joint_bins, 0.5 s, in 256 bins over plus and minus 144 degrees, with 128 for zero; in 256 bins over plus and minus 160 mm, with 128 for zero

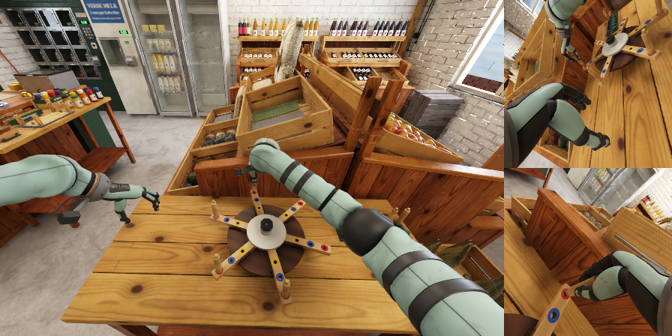R joints 73 14 -43 58 56 -84 63, 650 4 957, 0 0 -100, 98 18 0, 7, tips 14 30 106, 18 50 106, 3 49 106. L joints 75 96 -78 114 125 -46 -13, 452 305 1011, 0 0 -100, -63 77 0, 58, tips 13 -3 105, 18 -75 105, 3 -75 105. Torso joints 271. Base. Head 1 32. Camera 134 4 1413, 79 1 -61, 1 -100 0

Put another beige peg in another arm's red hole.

128 128 128 128 128 129 128 0 128 128 128 128 128 128 128 128 128 128 128 128 128 128 128 128 187 128 128 128 128 128 128 128 128 128 128 128 128 128 128 128
